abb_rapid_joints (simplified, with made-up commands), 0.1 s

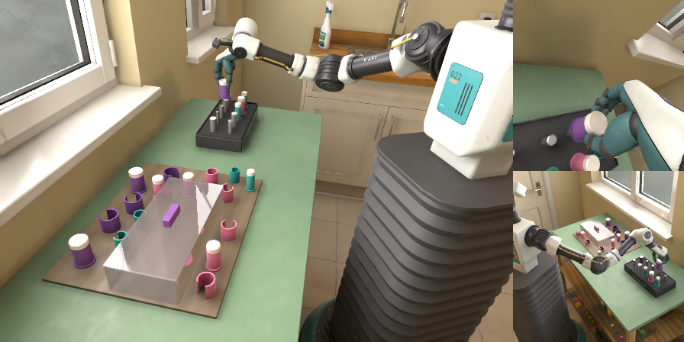R joints 28 57 73 23 -83 49, 436 -703 170, 0 0 -100, 39 -92 0, 32, tips 16 22 124, 23 69 125, 6 69 125, -10 43 56, -22 42 51. Torso joints 378. Base. Camera 673 548 616, -24 -80 -55, -96 26 5
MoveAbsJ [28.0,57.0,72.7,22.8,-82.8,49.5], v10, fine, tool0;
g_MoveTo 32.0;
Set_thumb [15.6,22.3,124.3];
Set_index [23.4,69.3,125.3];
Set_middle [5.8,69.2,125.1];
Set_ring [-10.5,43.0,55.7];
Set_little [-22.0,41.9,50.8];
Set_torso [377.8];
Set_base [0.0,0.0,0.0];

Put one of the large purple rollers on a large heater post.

MoveAbsJ [25.7,58.3,73.2,24.5,-81.2,50.8], v100, fine, tool0;
g_MoveTo 17.0;
Set_thumb [16.4,33.1,122.3];
Set_index [23.0,64.5,124.4];
Set_middle [5.6,63.6,123.6];
Set_ring [-10.7,43.3,55.5];
Set_little [-21.5,41.9,50.8];
